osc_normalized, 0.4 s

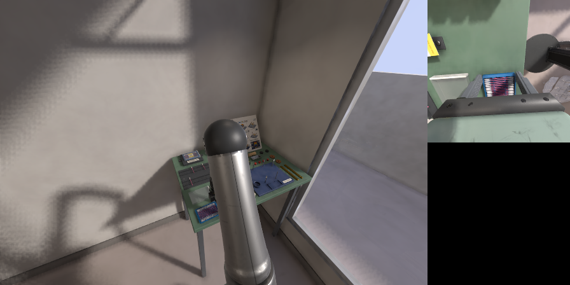R 436 -100 22, 0 0 -100, -100 -2 0, 75. Base. Camera 14 113 719, 77 -35 -53, -41 -91 0

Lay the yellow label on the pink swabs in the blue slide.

[0.164, -0.082, 0.174, 0.000, 0.001, 0.351, 0.19, 0.000, 0.000, 0.000]
